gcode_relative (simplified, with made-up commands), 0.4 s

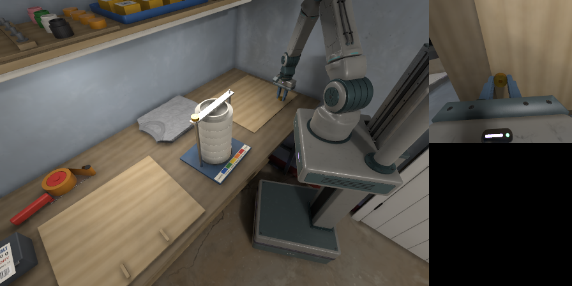R 215 -380 66, -1 1 -100, 81 -58 -1, 27. Base. Camera 368 668 736, 17 -67 -73, -98 -21 -3

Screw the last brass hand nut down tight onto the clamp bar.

G91 G1 X40.8 Y53.7 Z62.6 A0.0 B0.0 C0.0 S17.1
